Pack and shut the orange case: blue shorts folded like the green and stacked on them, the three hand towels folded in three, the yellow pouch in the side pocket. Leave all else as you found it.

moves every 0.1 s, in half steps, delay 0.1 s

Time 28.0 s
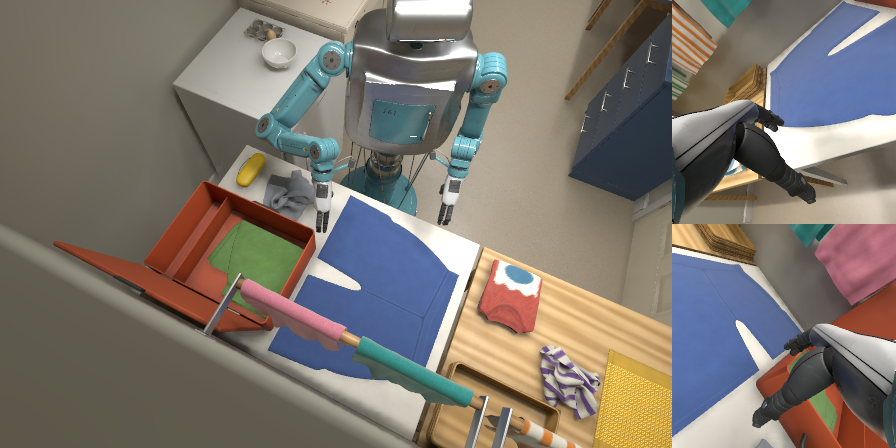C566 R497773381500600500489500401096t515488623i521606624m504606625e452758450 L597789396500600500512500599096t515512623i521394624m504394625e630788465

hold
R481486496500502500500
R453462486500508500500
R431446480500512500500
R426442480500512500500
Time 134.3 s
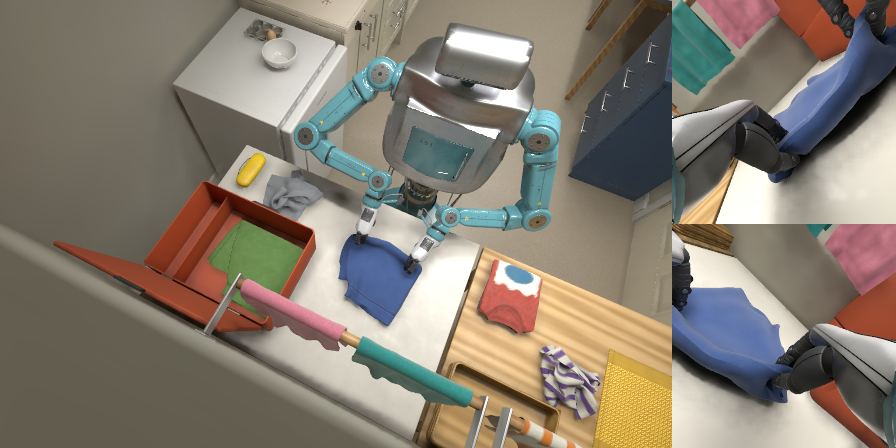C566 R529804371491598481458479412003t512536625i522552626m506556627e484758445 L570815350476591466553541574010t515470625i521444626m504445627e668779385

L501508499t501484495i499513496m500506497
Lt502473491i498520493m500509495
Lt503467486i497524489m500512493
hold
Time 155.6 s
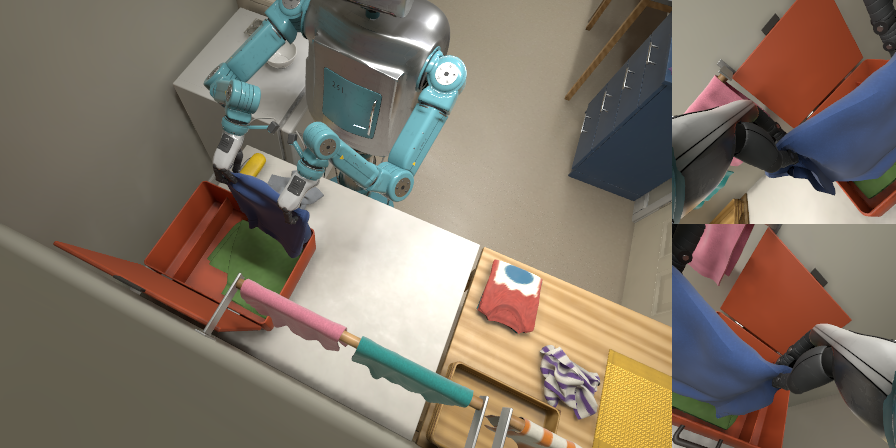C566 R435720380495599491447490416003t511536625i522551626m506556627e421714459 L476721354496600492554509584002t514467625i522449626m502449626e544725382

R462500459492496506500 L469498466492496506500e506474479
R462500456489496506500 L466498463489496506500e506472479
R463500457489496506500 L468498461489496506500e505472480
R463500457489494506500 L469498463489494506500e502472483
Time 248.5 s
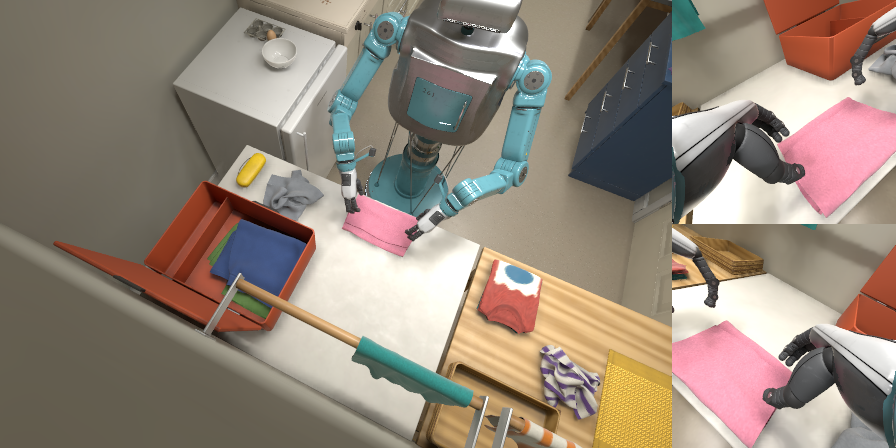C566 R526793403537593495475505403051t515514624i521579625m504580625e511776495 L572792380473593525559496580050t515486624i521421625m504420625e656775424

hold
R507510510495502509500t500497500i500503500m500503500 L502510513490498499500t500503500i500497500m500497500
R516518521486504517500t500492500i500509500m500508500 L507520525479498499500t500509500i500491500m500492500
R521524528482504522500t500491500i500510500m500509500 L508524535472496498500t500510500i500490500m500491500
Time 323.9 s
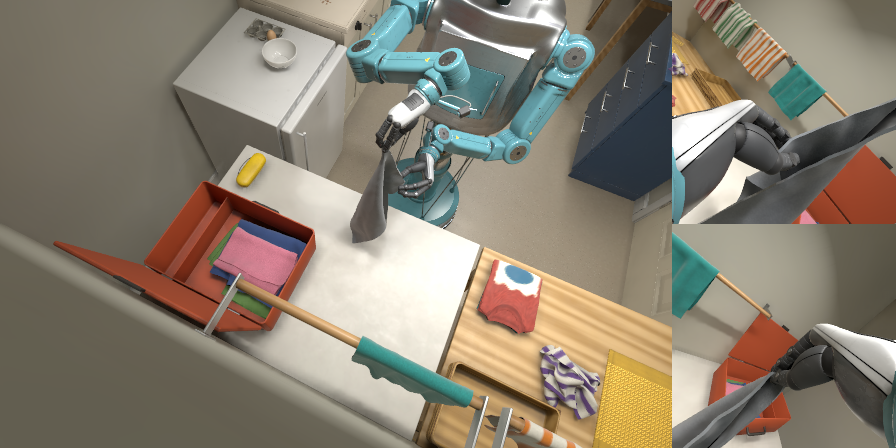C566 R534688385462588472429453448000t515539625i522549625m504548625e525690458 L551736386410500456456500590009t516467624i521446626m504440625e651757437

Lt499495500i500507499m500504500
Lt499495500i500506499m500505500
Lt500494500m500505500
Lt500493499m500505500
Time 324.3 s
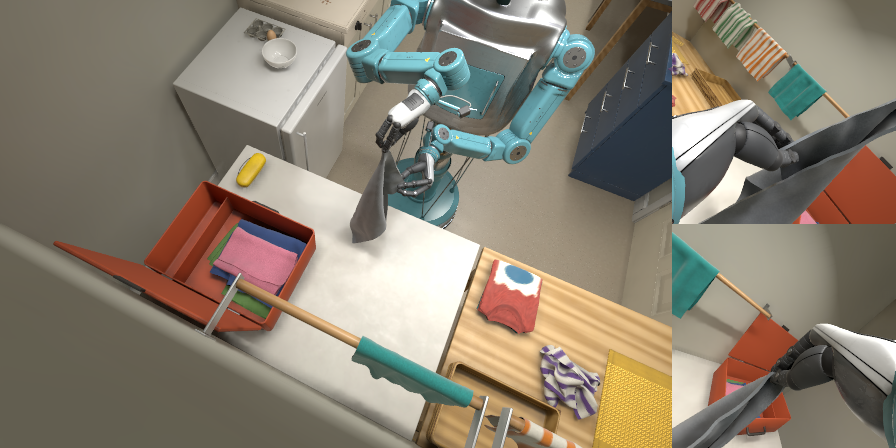C566 R534688385462588472429453448000t515539625i522549625m504548625e525690458 L551736386410500456456500590003t515466626i522450626m504445626e651757437

Lt500497499i500502499m500505500
Lm500506499
Lm500507499
Lt500487497i499506498m500503498
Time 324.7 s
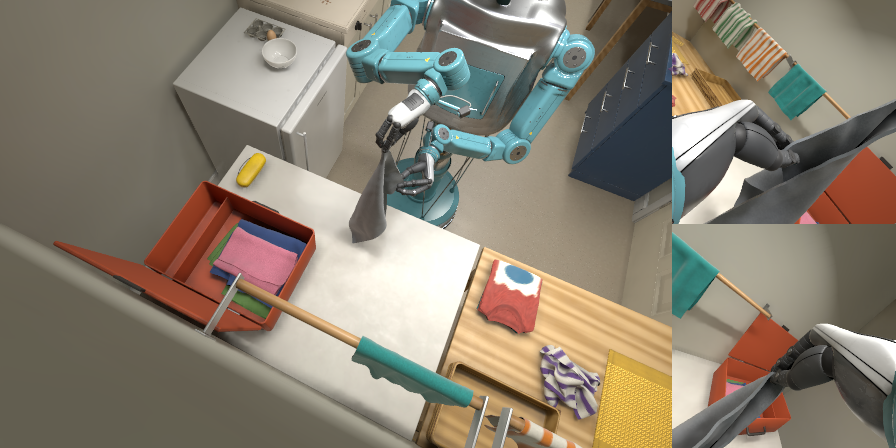C566 R534688385462588472429453448000t515539625i522549625m504548625e525690458 L551736386410500456456500590002t515468626i522452625m504450626e651757437

Lt502475492i498513495m500505496
Lt503465486i497519491m501508494
Lt504464484i496521489m501510494
hold
hold
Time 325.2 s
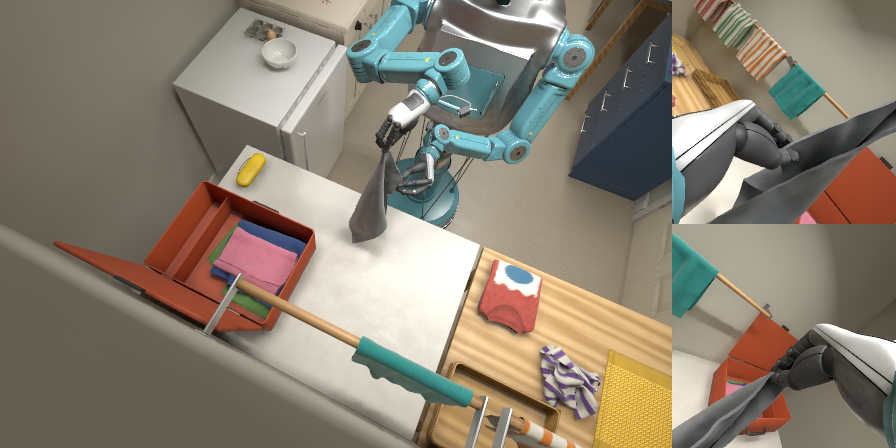C566 R534688385462588472429453448000t515539625i522549625m504548625e525690458 L551736386410500456456500590000t516464625i522451625m505449625e651757437

hold
hold
hold
hold
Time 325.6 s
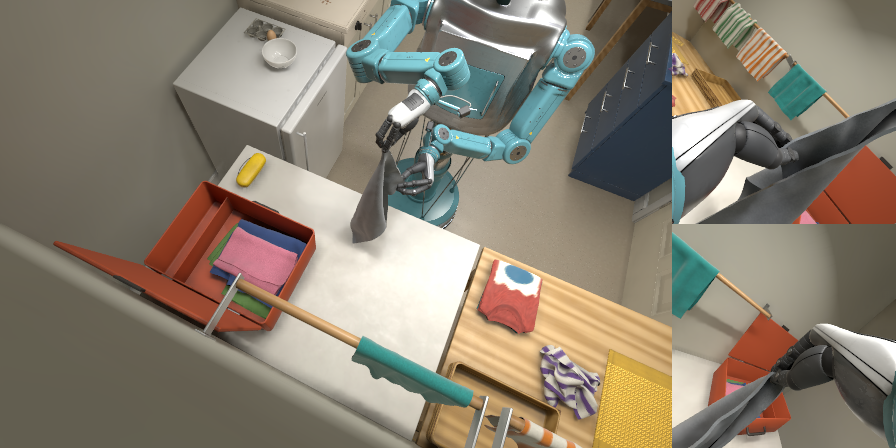C566 R534688385462588472429453448000t515539625i522549625m504548625e525690458 L551736386410500456456500590000t516464625i522450625m505449625e651757437

hold
hold
hold
hold
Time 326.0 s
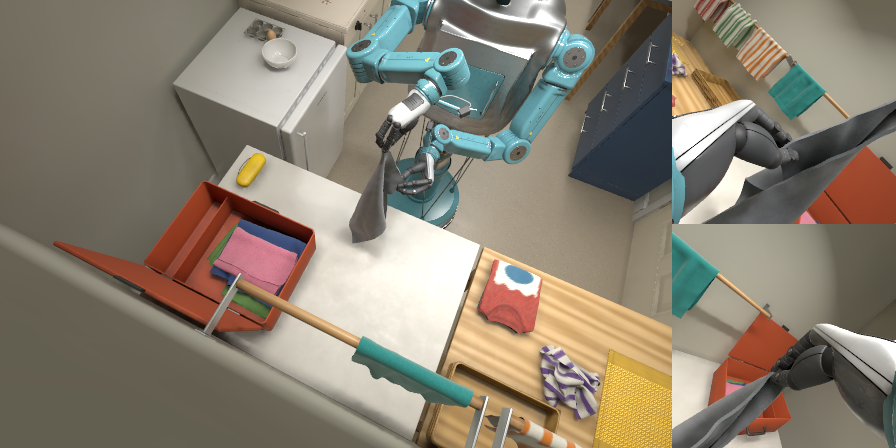C566 R534688385462588472429453448000t515539625i522549625m504548625e525690458 L551736386410500456456500590000t516464625i522450625m505449625e651757437

hold
hold
hold
hold
hold
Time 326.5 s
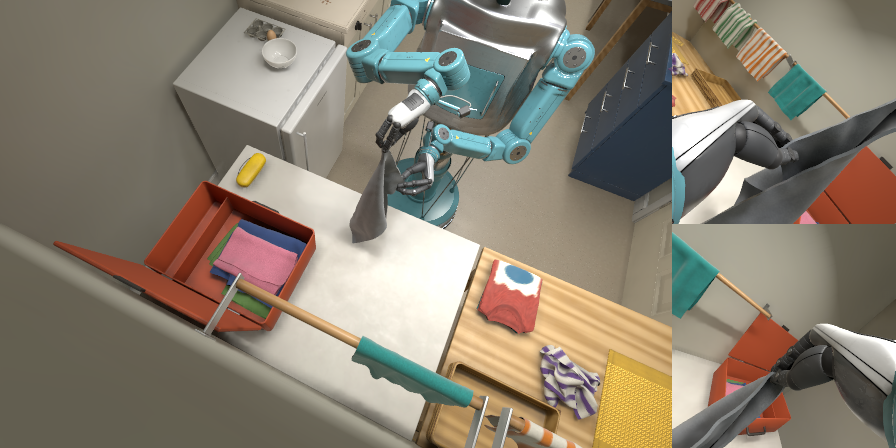C566 R534688385462588472429453448000t515539625i522549625m504548625e525690458 L551736386410500456456500590000t516464625i522450625m505449625e651757437

hold
hold
hold
hold
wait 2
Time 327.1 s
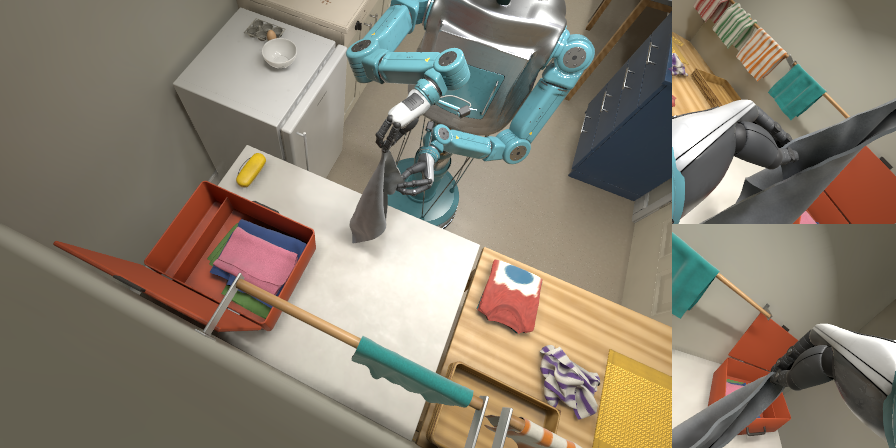C566 R534688385462588472429453448000t515539625i522549625m504548625e525690458 L551736386410500456456500590000t516464625i522450625m505449625e651757437

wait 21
R502502504500494500500 L511492497494504492500e519496480
R505502510497486500500 L524484495487508485500
R506504511496482502500 L532478492484510479500
R506504514496482502500 L531478493484510479500
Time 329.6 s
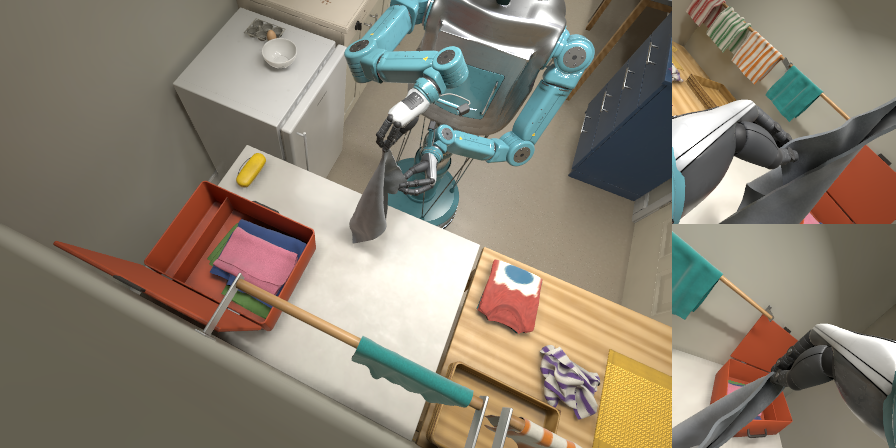C566 R535688386464588468433452444000t515539625i522549625m504548625e521692460 L554734386409504459460508591000t516464625i522450625m505449625e657757432

R505504513496482502500 L529478492484510479500
R505504513496482502500 L528480493484510479500
R506504511497482500500 L528480493484512479500
R506502514497484500500 L528480493482512481500e547476462
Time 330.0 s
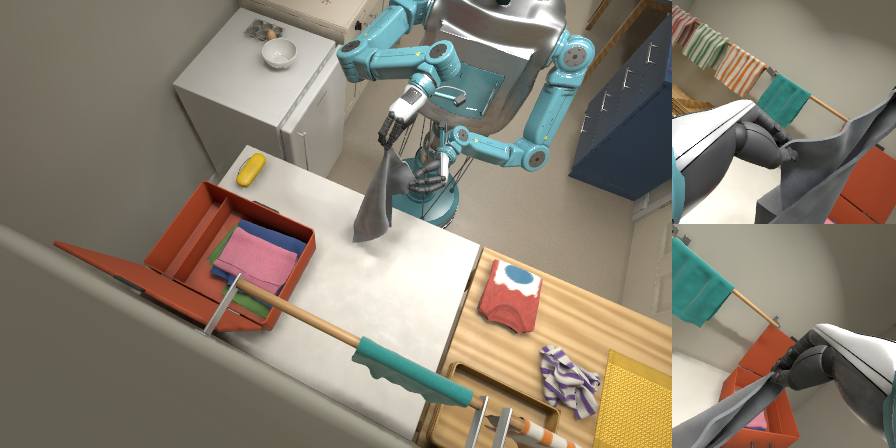C566 R536689388467586461441449437000t515539625i522549625m504548625e517696464 L560730385407514465469524592000t516463625i522450625m505449625e666754425

R506504514496484502500 L529478492482510481500e547472462
R505504513496482502500 L529480492485510481500e544470465
R506504511496482502500 L528478493485510481500e546468466
R506504511496482502500 L530478495484510479500
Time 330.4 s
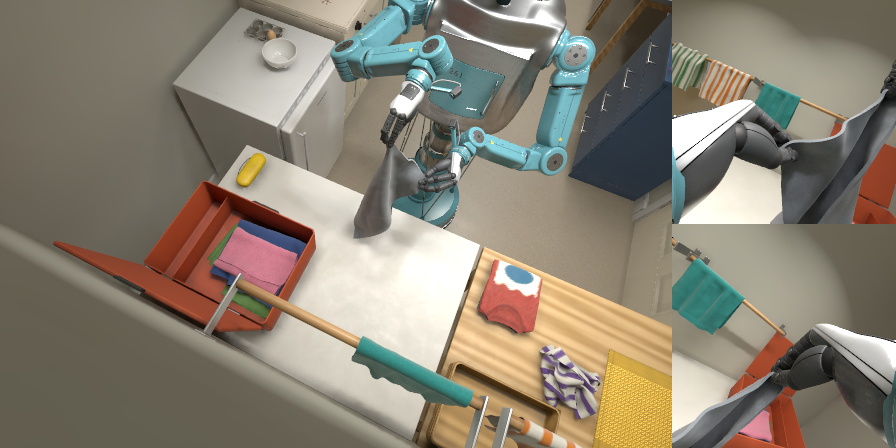C566 R538689391472585455450447432000t516539625i522549625m504548625e512699468 L567726383408523470480538590000t516463625i522450625m505449625e676748418

R505506513497482503500 L528478496484510479500
R506508514499484501500 L525480499485510481500
R506506514497484500500 L523480502487508482500
R506506514497484500500 L523480502487508482500
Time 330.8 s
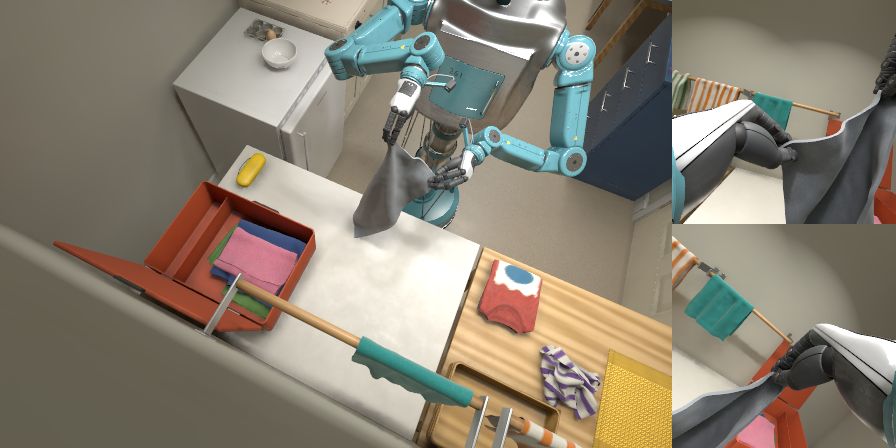C566 R539691393476583450459445427000t516539625i522549625m504548625e508702472 L572722383410533473493550586000t516463625i522450625m505449625e684741412

R505508515496484502500 L521478501487510482500
R505506515496484502500 L523478502485510481500
R508508515497484500500 L523478502485510481500
R506506514497484500500 L524478501485508481500e535452480
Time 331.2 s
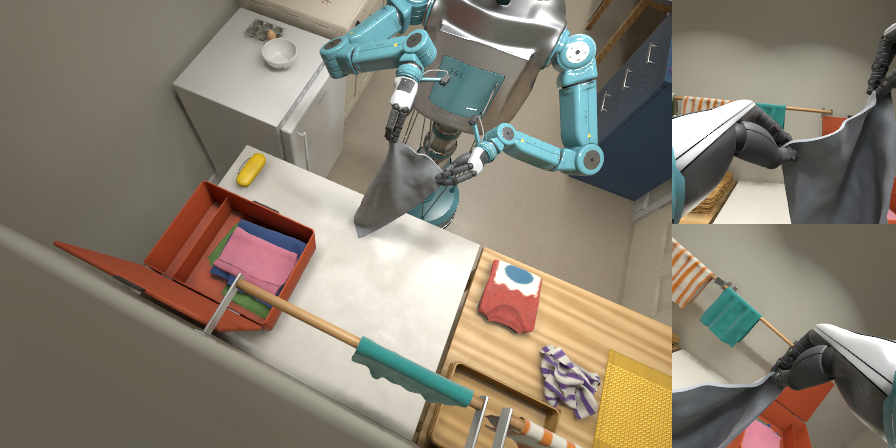C566 R540692396482582445468442425000t516539625i522549625m504548625e505705478 L577718383413542475505559580000t516463625i522450625m505449625e691733408

R506508514496484502500 L524478501485508484500e533452482
R506506514496484502500 L523480502485510484500
R506508514496484502500 L523480502487510482500
R506506514497484503500 L523478502485508481500
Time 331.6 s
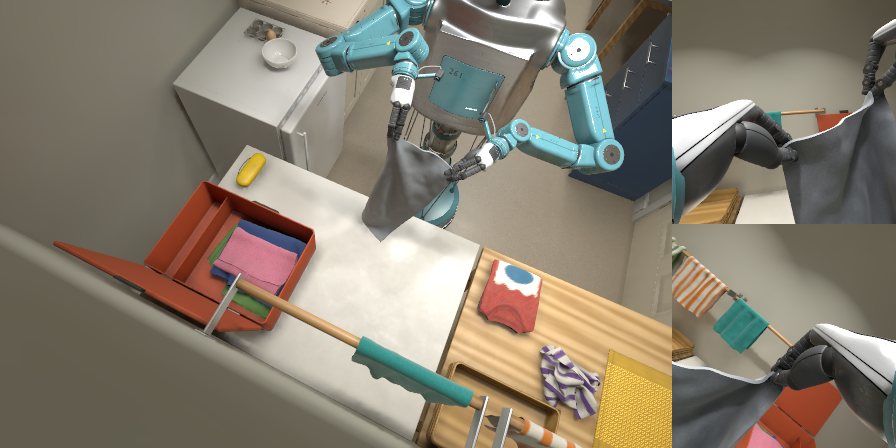C566 R542693399487580441477440423000t516539625i522549625m504548625e502708483 L582714384417550475518566573000t516463625i522450626m505449625e698723405

R506508514499484501500 L523478502485510481500
R506506514497484500500 L523478502485510481500
R508508518496482502500 L520480508485510481500
R509510522496482502500 L517480514485508481500
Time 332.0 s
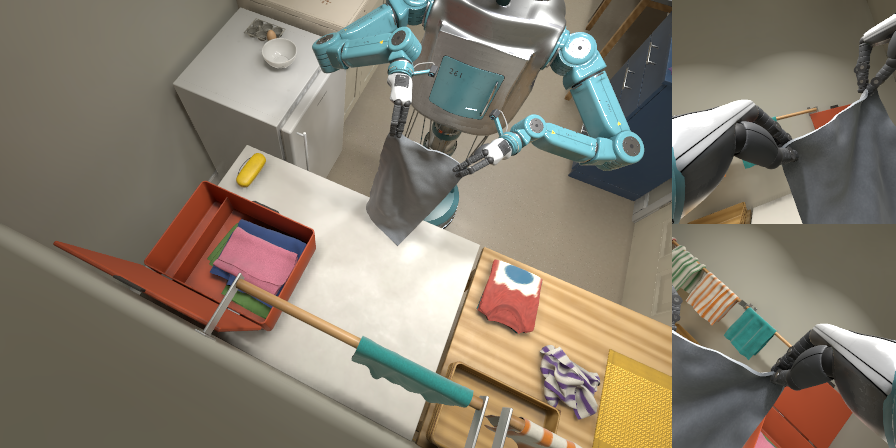C566 R544695402493579438487438422000t516539625i522549625m504548625e499710489 L587710384423558475532570564000t516463625i522450626m505449625e704714404

R511510524496482502500 L516478515485510481500
R511510524497484500500e486504539 L516478515485510481500
R511510524497484500500e486502539 L517480514485510481500
R511510524496482502500e487504540 L518478516485510481500
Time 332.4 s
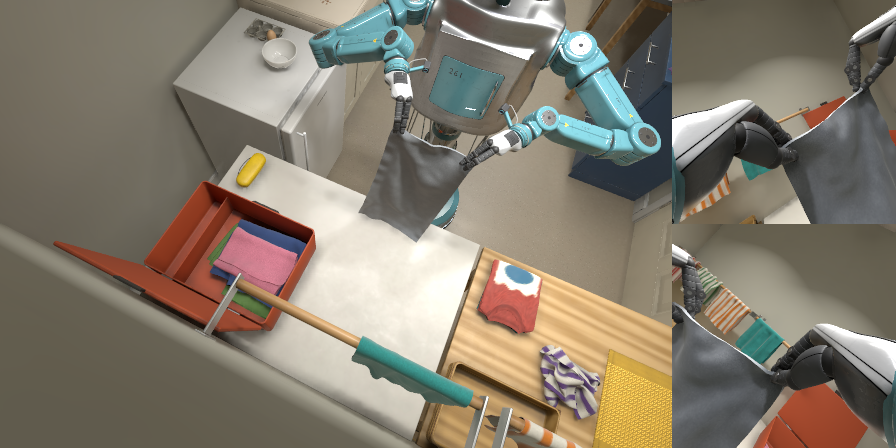C566 R546697407500577436497436423000t516539625i522549625m504548625e496712497 L591706387430566473546571554000t516463625i522450626m505449625e708705404

R511512524496482502500e489506539 L518480516485510481500
R511510524496482502500 L516478515485510481500
R512510522497482500500 L516478515485510481500
R511508521497484500500 L515480516485508481500
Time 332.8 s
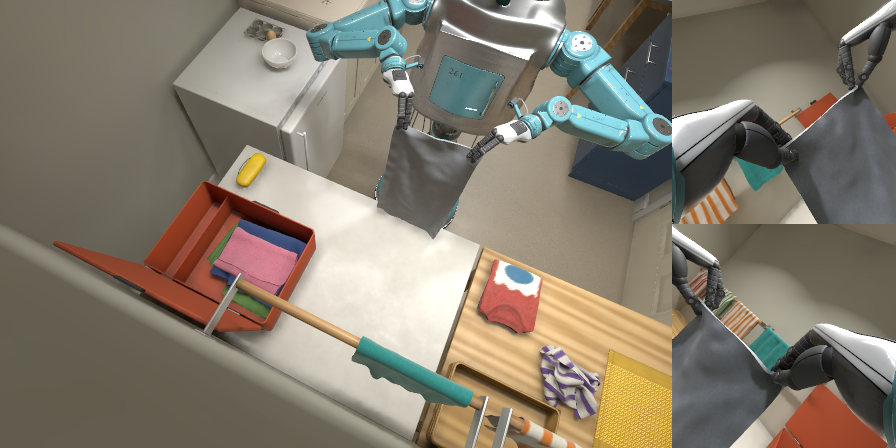C566 R549699412508575434507434425000t516540625i522549625m504548625e493713505 L594702390437572470559569542000t516463625i522450626m505449625e711698405

R506506514499490501500t503533484 L510488510490506488500
hold
L501500499
hold
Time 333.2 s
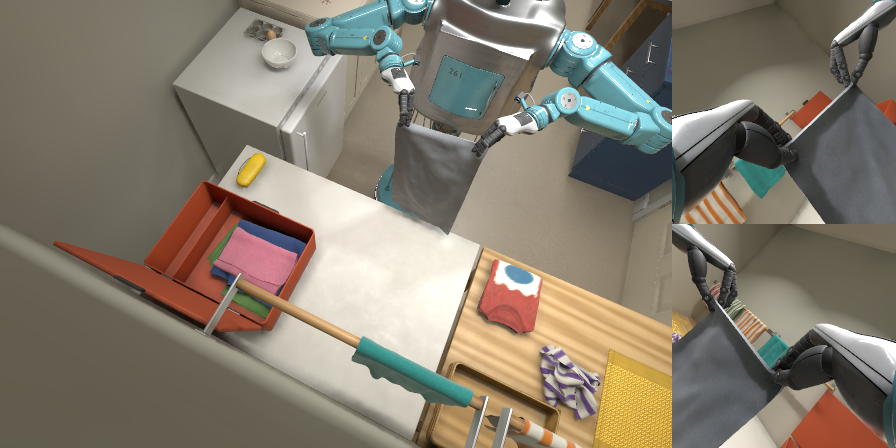C566 R550700414511574434512433427000t516540625i522549625m504548625e493713508 L596700392442574468565567536000t517463625i522450626m505449625e712695405

hold
hold
hold
hold
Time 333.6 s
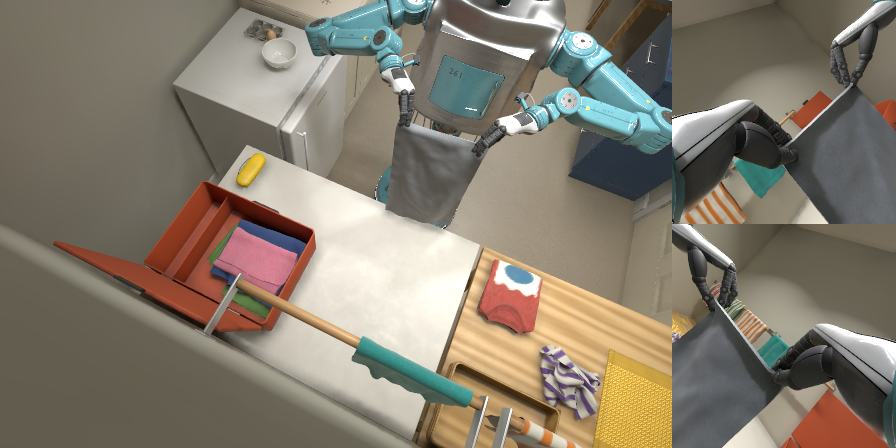C566 R550700414511574434512433427000t516540625i522549625m504548625e493713508 L596700392441574468565567536000t517463625i522450626m505449625e712695405

hold
hold
hold
hold
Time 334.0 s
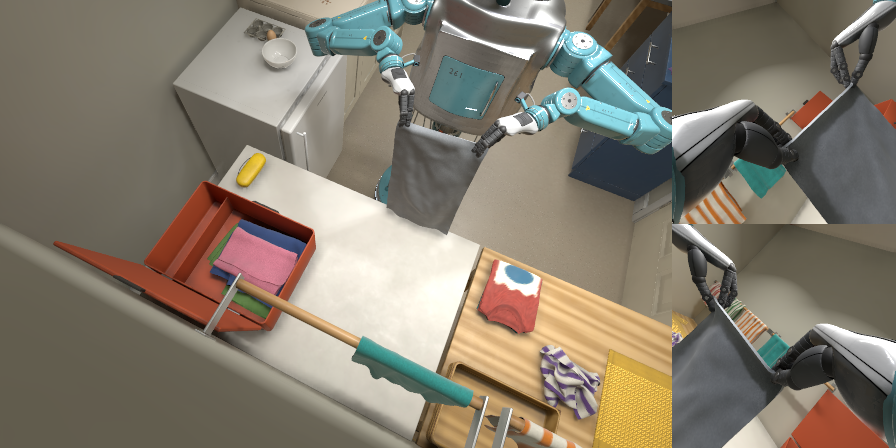C566 R550700414511574434512433427000t516540625i522549625m504548625e493713508 L596700392441574468565567536000t517463625i522450626m505449625e712695405

hold
hold
hold
hold
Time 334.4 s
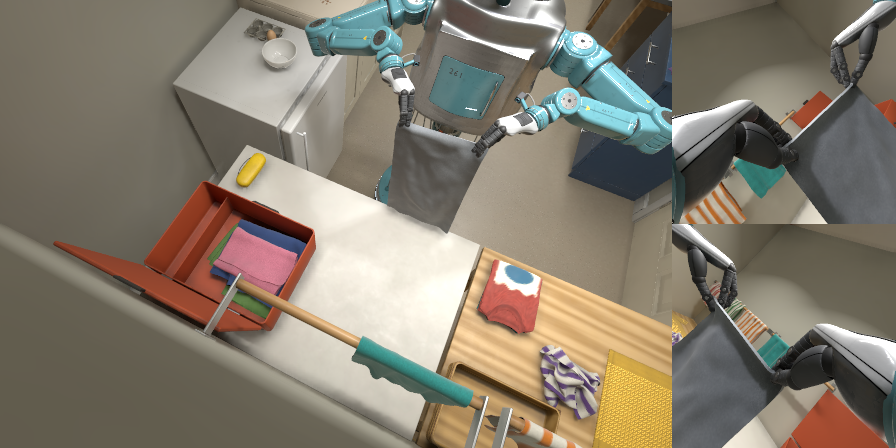C566 R550700414511574434512433427000t516540625i522549625m504548625e493713508 L596700392441574468565567536000t517463625i522450626m505449625e712695405

hold
hold
hold
hold
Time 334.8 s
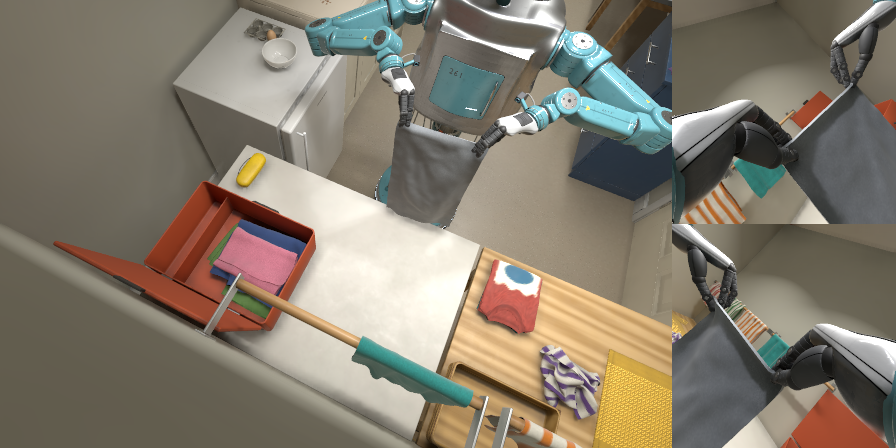C566 R550700414511574434512433427000t516540625i522549625m504548625e493713508 L596700392441574468565567536000t517463625i522450626m505449625e712695405

hold
hold
hold
hold
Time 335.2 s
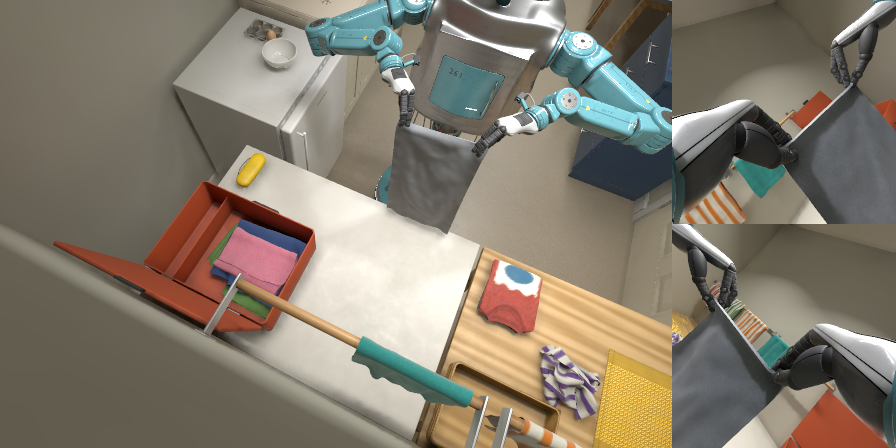C566 R550700414511574434512433427000t516540625i522549625m504548625e493713508 L596700392441574468565567536000t517463625i522450626m505449625e712695405

hold
hold
hold
hold
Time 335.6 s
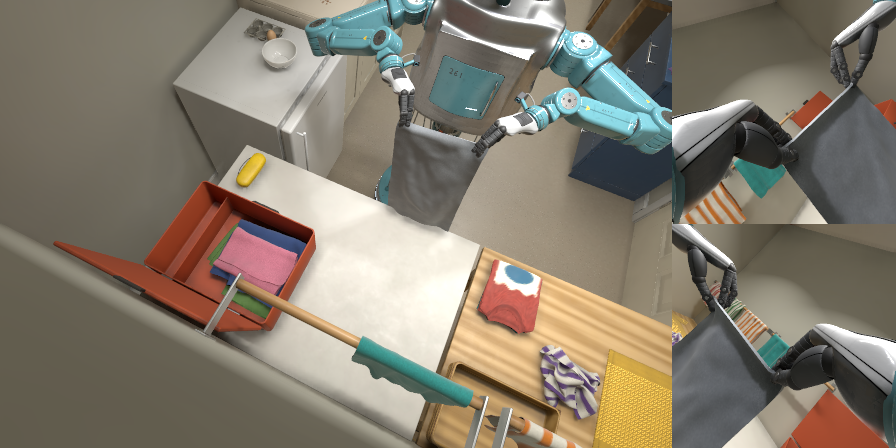C566 R550700414511574434512433427000t516540625i522549625m504548625e493713508 L596700392441574468565567536000t517463625i522450626m505449625e712695405

hold
hold
hold
hold
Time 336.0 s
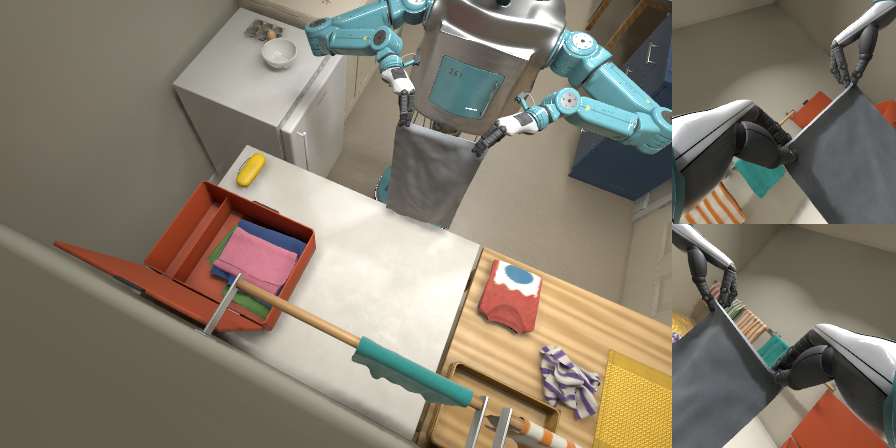C566 R550700414511574434512433427000t516540625i522549625m504548625e493713508 L596700392441574468565567536000t517463625i522450626m505449625e712695405

hold
hold
hold
hold
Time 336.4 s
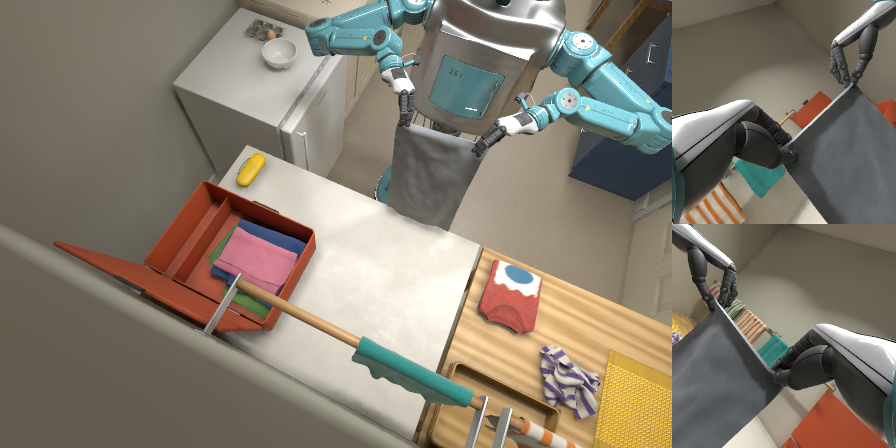C566 R550700414511574434512433427000t516540625i522549625m504548625e493713508 L596700392441574468565567536000t517463625i522450626m505449625e712695405

hold
hold
hold
hold
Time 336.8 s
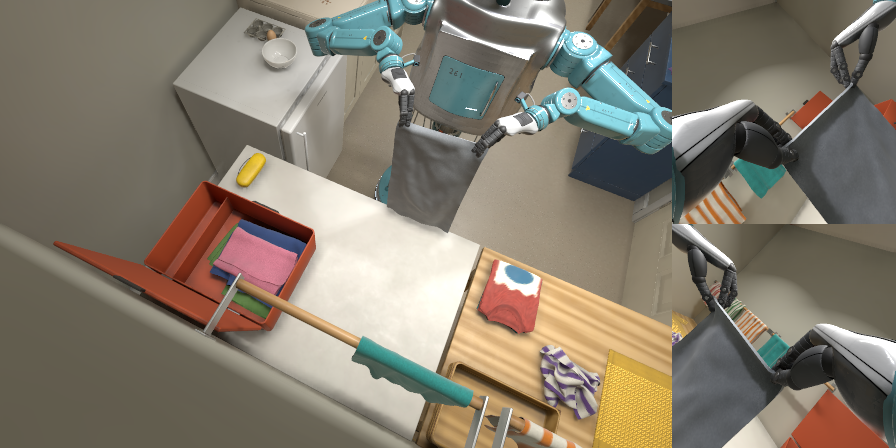C566 R550700414511574434512433427000t516540625i522549625m504548625e493713508 L596700392441574468565567536000t517463625i522450626m505449625e712695405

hold
hold
hold
hold
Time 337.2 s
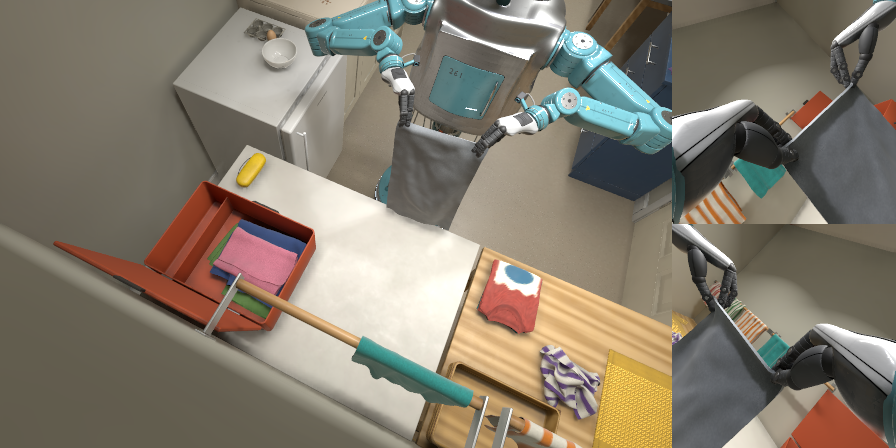C566 R550700414511574434512433427000t516540625i522549625m504548625e493713508 L596700392441574468565567536000t517463625i522450626m505449625e712695405

hold
hold
hold
hold
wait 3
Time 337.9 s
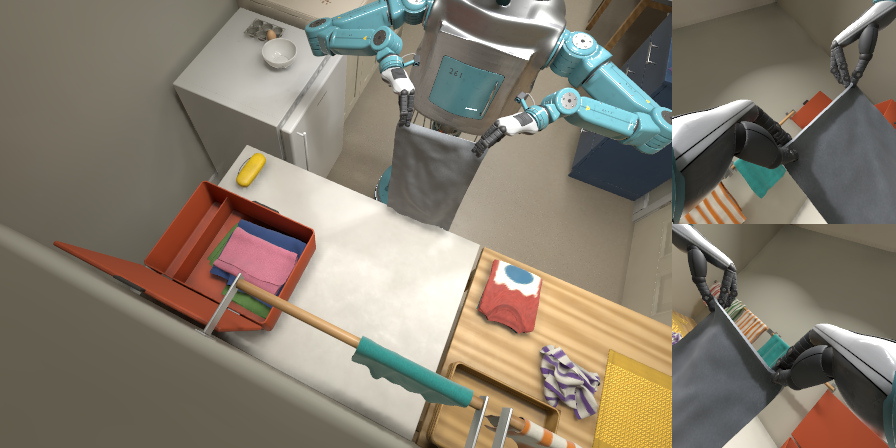C566 R550700414511574434512433427000t516540625i522549625m504548625e493713508 L596700392441574468565567536000t517463625i522450626m505449625e712695405

hold
R503500508500494500500 L504500507500506500500
R506500517500486500500 L509500514500512500500
R508500521500482500500 L511500518500516500500
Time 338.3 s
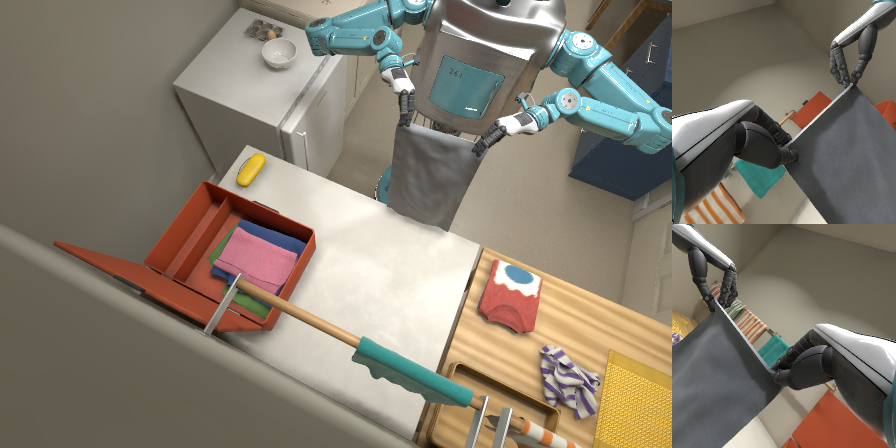C566 R551700415513574435514433427000t516540625i522549625m504548625e492712510 L597700393441574469566567535000t517463625i522450626m505449625e713695406

R508500518500482500500 L511498518500518500500
R506500517500482500500 L509500517500518500500
R506500517500484500500 L509500517500518500500
R506500520500484500500 L509500517501518499500
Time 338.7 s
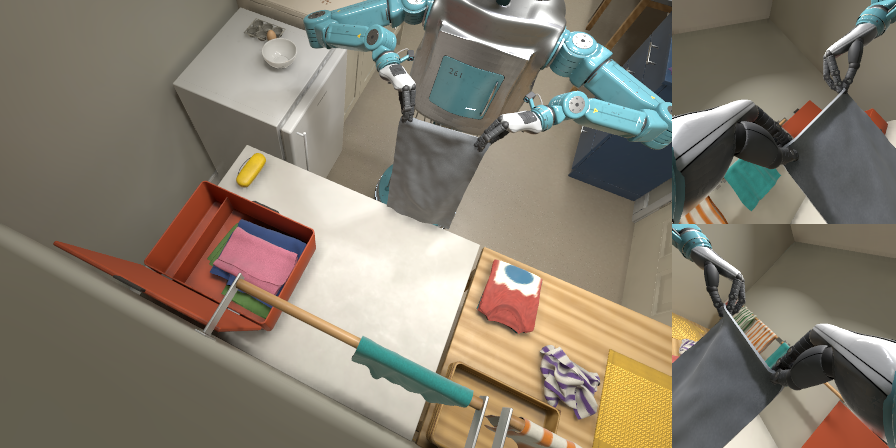C566 R552700419521574437523433429000t516540625i522549625m504548625e491709516 L599700397437574477570567526000t517463625i522450626m505449625e718694409

R506500520500482500500 L511500518500518500500
R506500520500482500500 L512500517500516500500
R508500518500482500500 L510500515500516500500
R508500518500482500500 L509500517500518500500e513480512
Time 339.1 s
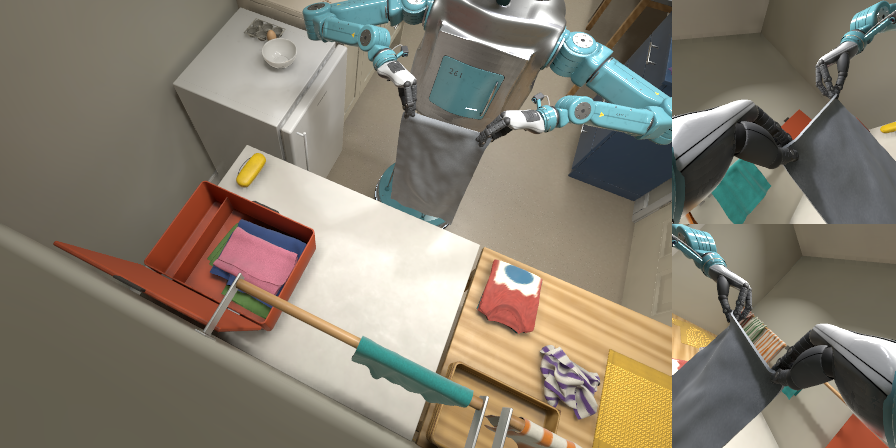C566 R554700423529574439532433433000t516540625i522549625m504548625e490707521 L601700401435574484572567518000t517463625i522450626m505450625e721692412

R505500515500484500500 L509500517500516500500e509482511
R503498511500490500500 L507498510500510500500
R502500504
hold
